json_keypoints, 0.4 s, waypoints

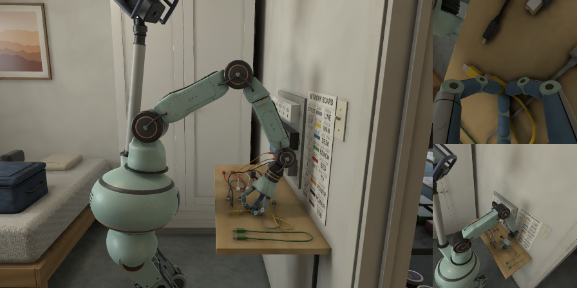R 328 -156 806, -48 12 -87, 84 -22 -50, 10, tips 0 -16 132, 8 5 133, -13 5 133. Base. Camera -144 -1226 1344, 29 93 -23, 96 -30 1
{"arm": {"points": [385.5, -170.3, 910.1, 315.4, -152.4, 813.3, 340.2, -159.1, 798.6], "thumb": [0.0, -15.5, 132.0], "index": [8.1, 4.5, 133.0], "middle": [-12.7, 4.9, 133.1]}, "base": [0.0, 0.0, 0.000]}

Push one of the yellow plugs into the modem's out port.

{"arm": {"points": [385.1, -170.4, 921.8, 319.0, -153.1, 822.7, 335.8, -157.5, 812.7], "thumb": [0.0, -11.5, 130.1], "index": [1.8, 1.1, 128.1], "middle": [-3.9, 2.2, 128.3]}}
